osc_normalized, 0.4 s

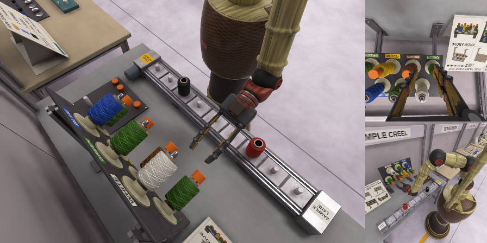R 481 530 260, 88 33 -33, -37 93 -6, 48. Base. Camera 617 723 820, -19 -47 -86, -91 41 -2

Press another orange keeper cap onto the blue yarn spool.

[0.127, -0.519, -0.217, -0.219, 0.331, 0.102, 0.28, 0.000, 0.000, 0.000]
